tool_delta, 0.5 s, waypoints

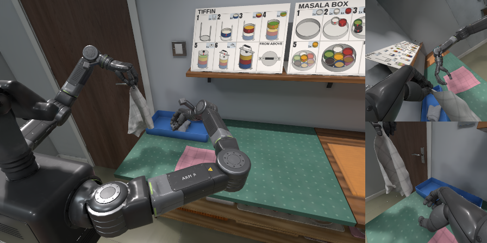R -81 534 774, -63 77 -5, -16 -7 98, 33, tips 16 24 124, 21 71 125, 4 73 124, -12 72 121, -28 74 109. L -255 341 846, 38 92 -7, -90 39 18, 0, tips 17 -46 123, 26 -50 126, 4 -44 124, -12 -47 122, -27 -49 109. Base. Camera 1509, -4 55 83, 100 7 0

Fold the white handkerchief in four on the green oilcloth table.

R544534523509512497501t499498500i500500501m500499501r500500500l500500500 L500500500500500500500t501480491i493515493m500502499r500500500l500500500 B500499500
